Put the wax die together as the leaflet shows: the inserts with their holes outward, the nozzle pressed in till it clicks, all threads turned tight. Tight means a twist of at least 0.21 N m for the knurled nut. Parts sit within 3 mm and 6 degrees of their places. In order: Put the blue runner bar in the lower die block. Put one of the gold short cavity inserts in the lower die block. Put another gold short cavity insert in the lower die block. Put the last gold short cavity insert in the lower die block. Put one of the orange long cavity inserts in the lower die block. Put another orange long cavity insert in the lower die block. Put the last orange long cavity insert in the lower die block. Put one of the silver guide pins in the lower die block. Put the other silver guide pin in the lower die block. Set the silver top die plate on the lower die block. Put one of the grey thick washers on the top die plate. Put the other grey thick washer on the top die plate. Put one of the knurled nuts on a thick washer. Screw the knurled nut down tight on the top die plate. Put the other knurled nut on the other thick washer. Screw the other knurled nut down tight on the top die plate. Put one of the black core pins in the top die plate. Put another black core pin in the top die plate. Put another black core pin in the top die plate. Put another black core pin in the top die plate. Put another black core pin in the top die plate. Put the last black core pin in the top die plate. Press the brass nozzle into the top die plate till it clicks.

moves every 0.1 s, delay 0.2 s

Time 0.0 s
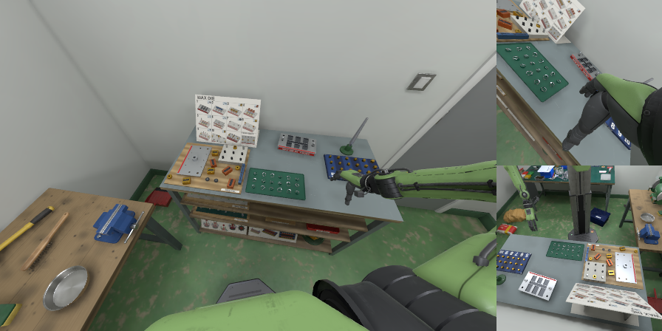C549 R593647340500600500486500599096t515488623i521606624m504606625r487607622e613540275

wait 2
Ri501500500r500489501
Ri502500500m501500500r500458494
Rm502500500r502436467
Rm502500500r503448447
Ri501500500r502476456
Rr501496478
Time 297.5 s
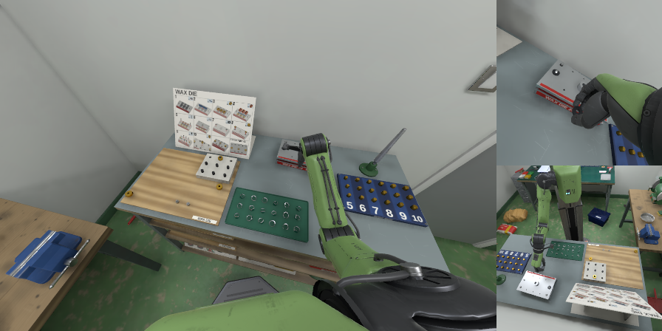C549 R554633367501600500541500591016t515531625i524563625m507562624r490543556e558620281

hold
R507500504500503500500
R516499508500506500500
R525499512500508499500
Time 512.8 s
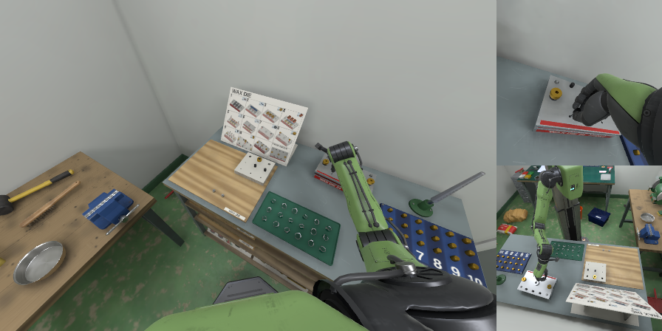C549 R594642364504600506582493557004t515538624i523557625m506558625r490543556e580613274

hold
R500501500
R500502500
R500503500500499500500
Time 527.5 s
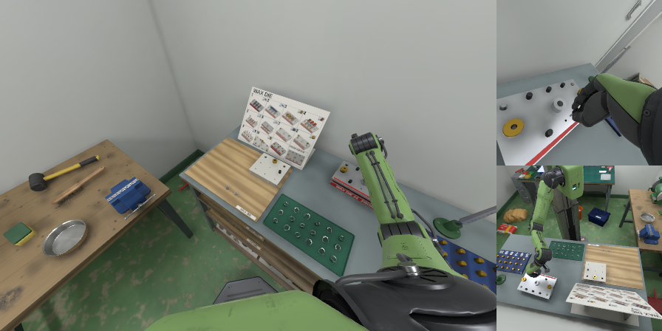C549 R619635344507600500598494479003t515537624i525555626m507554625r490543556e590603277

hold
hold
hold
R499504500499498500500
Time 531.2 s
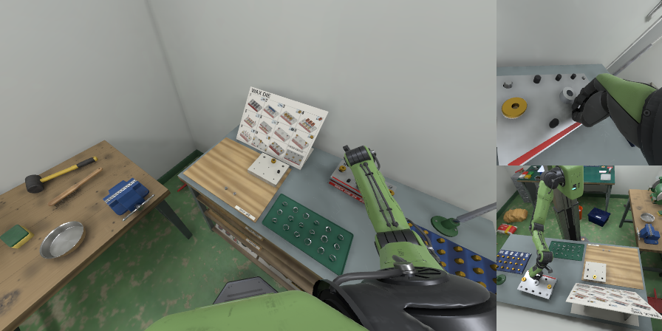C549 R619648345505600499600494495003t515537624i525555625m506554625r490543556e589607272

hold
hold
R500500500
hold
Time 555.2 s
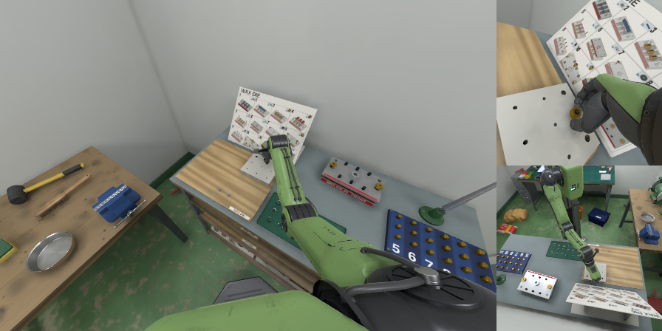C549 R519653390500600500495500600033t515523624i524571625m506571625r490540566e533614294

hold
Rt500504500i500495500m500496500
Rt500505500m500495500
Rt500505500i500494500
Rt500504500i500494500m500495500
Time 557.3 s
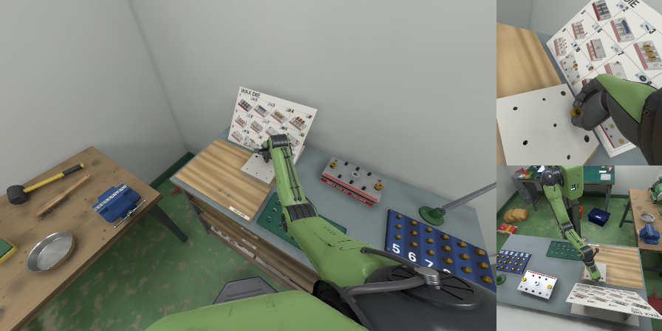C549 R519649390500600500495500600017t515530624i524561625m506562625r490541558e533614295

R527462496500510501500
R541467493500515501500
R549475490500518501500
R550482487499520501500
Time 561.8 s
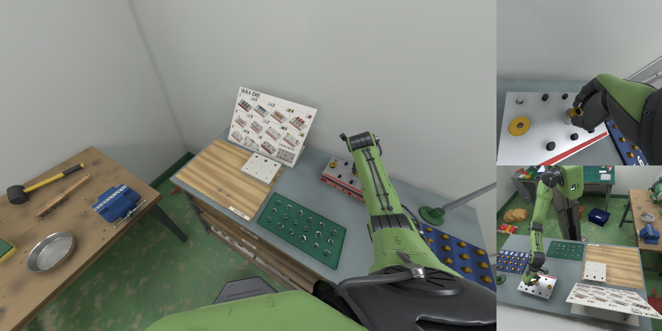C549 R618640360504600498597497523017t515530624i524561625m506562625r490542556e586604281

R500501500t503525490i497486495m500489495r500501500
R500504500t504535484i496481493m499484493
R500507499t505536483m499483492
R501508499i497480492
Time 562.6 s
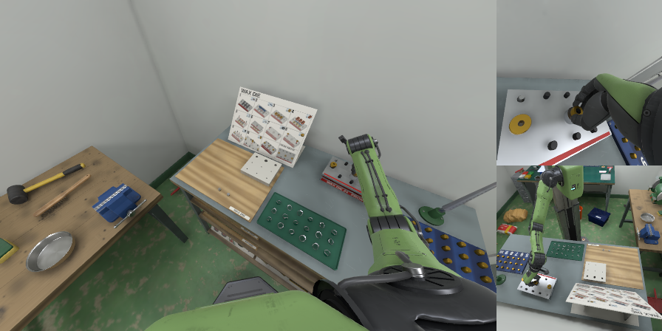C549 R618642361503600499597497523015t516532623i525561625m505562624r490543556e586604281

hold
R502510499
hold
hold
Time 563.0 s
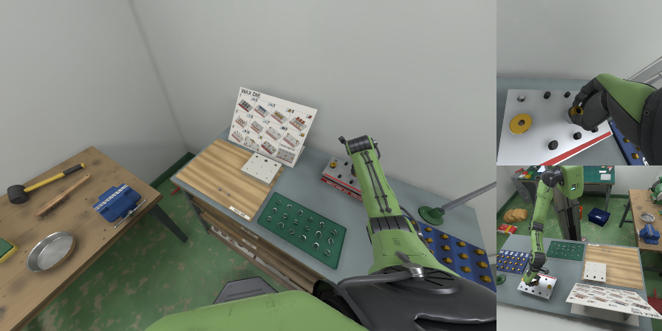C549 R618643361503600500597497523015t516532623i525561625m505562624r490543556e586605281

R501512499499500501500
R501513500
R501515500
R501516500
R501515500499499501500
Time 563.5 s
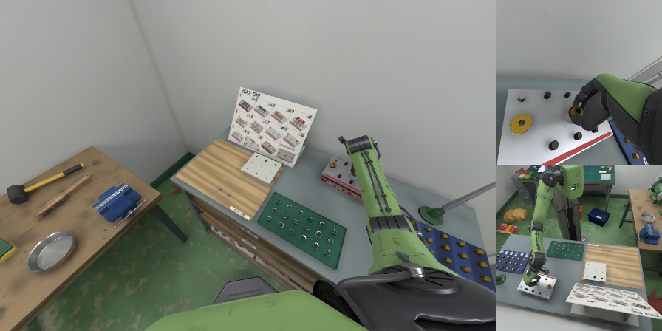C549 R618643361503600500597497523015t516532623i525561625m505562624r490543556e586605282

R501515500
hold
hold
R501513500t504532486i496482493m500484493
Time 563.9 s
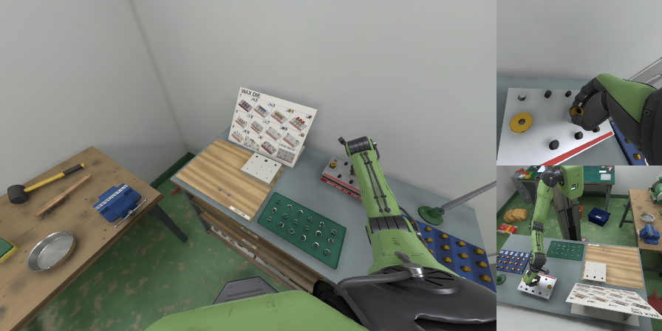C549 R619644362503600501597497524015t516532623i525561625m505562624r490543556e586605282

R501510500t502525491i496486495m500488495r500500499
R501508500t501517495i497490497m501492497
R501506500499500500500t501513496i498492497m501494498
R501504499499501500500t501510498i499494498m501495499
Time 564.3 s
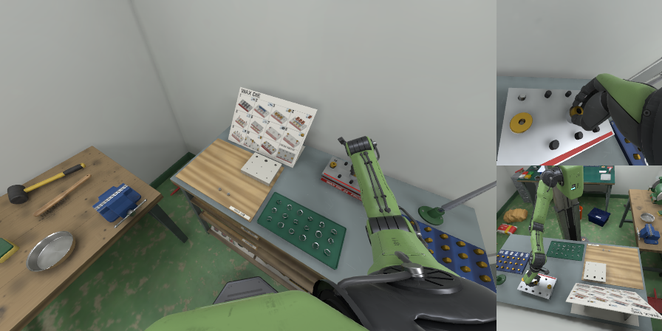C549 R618644361503600500597497524015t515531623i524561625m505563624r490543555e586605281

R501501500t501508498i499495498m500496499
R500499500t501506499i499496499m500497499r500500501
R500498500t501506499
R500498500t501505499i499497499m501498499r500500502
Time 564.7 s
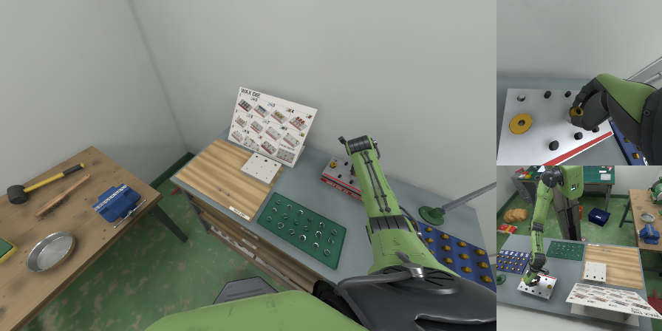C549 R618643360503600499597497523017t515530624i524561625m505563625r490543555e585605281

R500498500t500505499r500499502
Rt500504499m500498500r500499502
Ri499497500r500499502
Rt500503500i499498500m500498500
Rt500501500i500499500m500499500r500500499
Rt500499500i500501500m501501500
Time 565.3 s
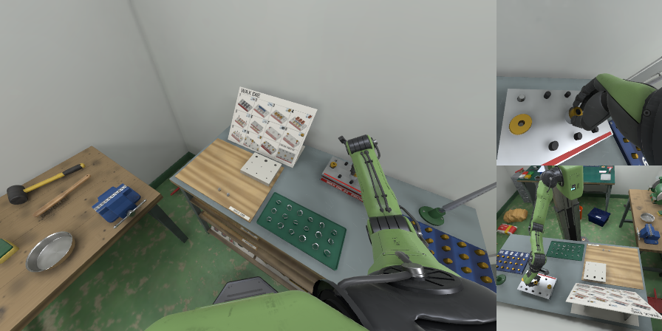C549 R618643360503600499597497523019t515529625i524562626m506563626r490542559e585604281

Rt500498499i500502499m500502499
Rt500497499i500504499m500504499
Rt500496500i500505500m500505500
Rt500495500i500508500m500506500r500499504
Ri500506500r500499505
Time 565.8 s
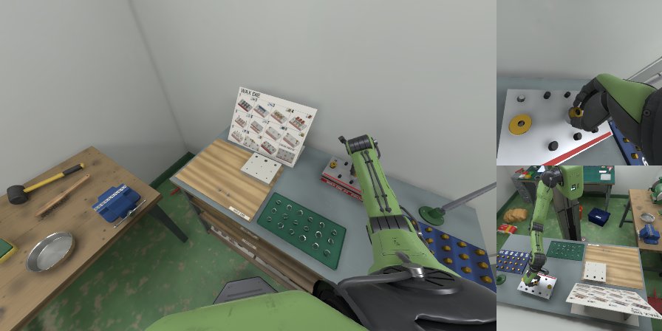C549 R618643360503600499597497523024t515526624i524565625m506566625r490542557e585604281

Rt500498500m500502500r500498506
Rr500499505
R500499500
R500493500r500500502
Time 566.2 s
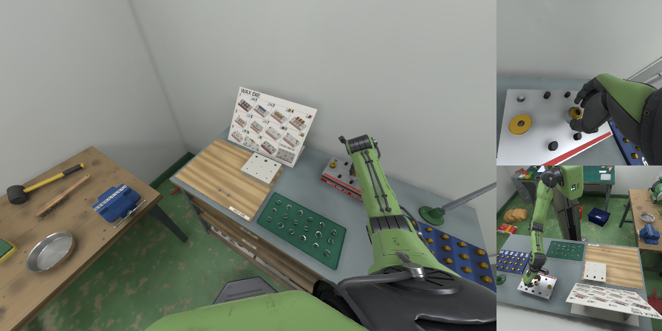C549 R618643360503600499597497523034t515522624i524571625m506571625r490540563e585604281

R499486499500501499500
R498477497500502499500r500500501
R497471492500504498500
R494468481501507496500
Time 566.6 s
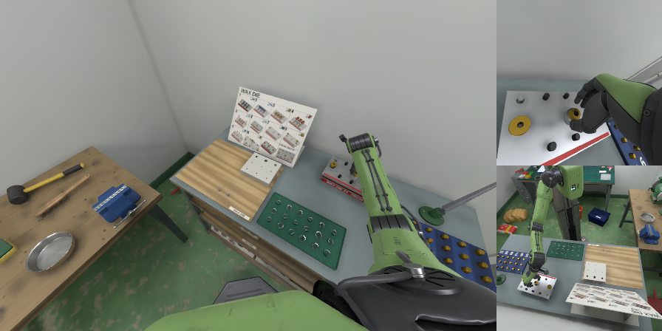C549 R618639360504600499598497522034t515522624i524572625m506571625r490540565e586603281

R491469469502509494500
R490472462503506492500
R490475461503502490500
R491478464504497488500
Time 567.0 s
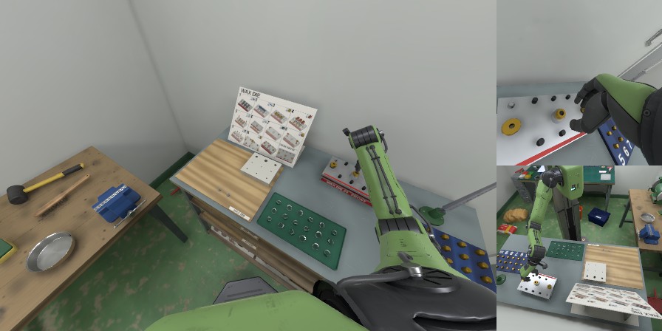C549 R615627351510599501599490512034t515522624i524572625m506571625r490540566e592602275

R492480467504493487500
R494482471503491487500
R495483474502491487500
R495486479500491489500
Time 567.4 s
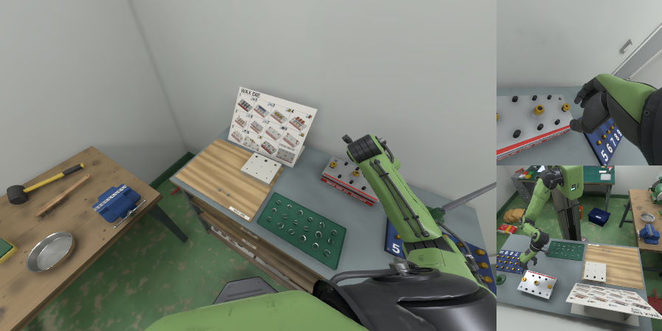C549 R612617338527596508594472517034t515522624i524572625m506571625r490540566e603597261

R495490484499492492500
R495493489499494494500
R496495493499496496500
hold
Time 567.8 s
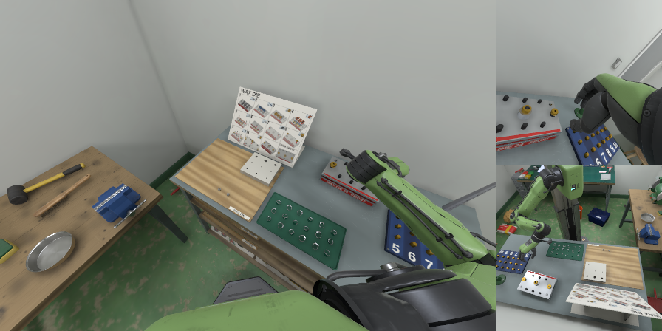C549 R611612330540591512587459527034t515522624i524572625m506571625r490540566e610588254

hold
R500500500
hold
hold
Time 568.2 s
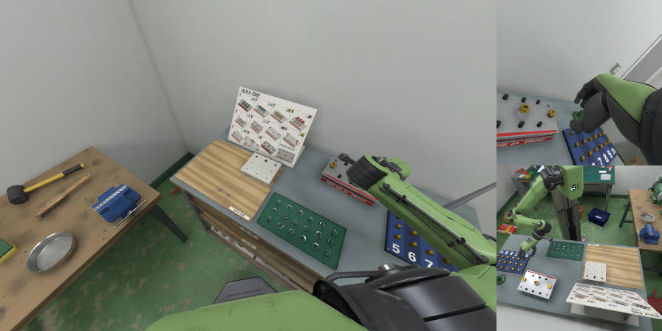C549 R610611328541590513585457530034t515522624i524572625m506571625r490540566e611587254

hold
hold
hold
hold
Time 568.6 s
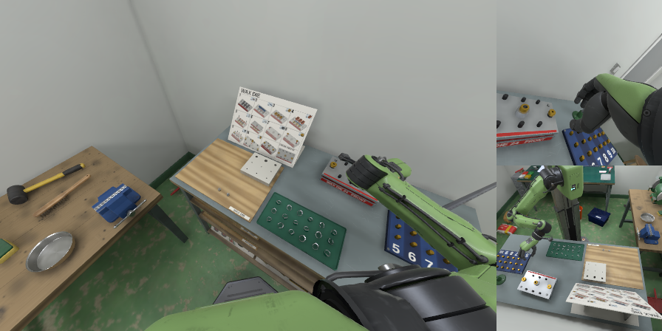C549 R610611328541590513585457530034t515522624i524572625m506571625r490540566e611587254

hold
hold
hold
hold
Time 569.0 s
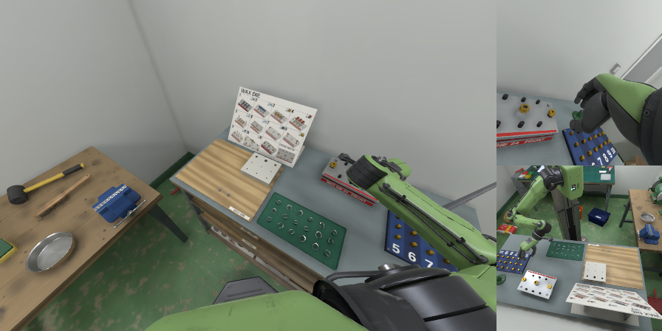C549 R610611328541590513585457530034t515522624i524572625m506571625r490540566e611587254

done
